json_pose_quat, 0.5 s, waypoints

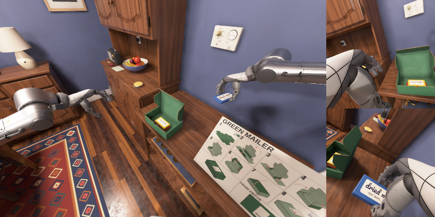R 676 -295 1112, -4 5 -100, 85 52 -1, 49, tips 13 17 134, 25 82 135, 7 83 136, -12 83 131. L 559 312 1103, 22 -46 -86, -92 21 -34, 75, tips 11 -5 134, 25 -97 135, 6 -96 136, -11 -97 131. Base. Camera 153 -8 1465, 75 6 -66, 7 -100 -1
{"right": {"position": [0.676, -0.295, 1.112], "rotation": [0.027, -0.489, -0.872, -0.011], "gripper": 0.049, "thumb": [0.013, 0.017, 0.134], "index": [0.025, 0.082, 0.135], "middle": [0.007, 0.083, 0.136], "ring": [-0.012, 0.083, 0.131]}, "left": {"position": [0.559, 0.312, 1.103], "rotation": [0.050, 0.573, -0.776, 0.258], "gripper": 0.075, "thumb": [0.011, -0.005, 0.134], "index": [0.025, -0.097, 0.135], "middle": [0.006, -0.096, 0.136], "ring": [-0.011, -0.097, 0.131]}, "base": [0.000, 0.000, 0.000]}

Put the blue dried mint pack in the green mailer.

{"right": {"position": [0.684, -0.202, 1.114], "rotation": [0.018, -0.647, -0.762, -0.017], "gripper": 0.035, "thumb": [0.013, 0.035, 0.131], "index": [0.025, 0.073, 0.134], "middle": [0.007, 0.077, 0.134], "ring": [-0.012, 0.081, 0.131]}, "left": {"thumb": [0.012, -0.005, 0.134]}}
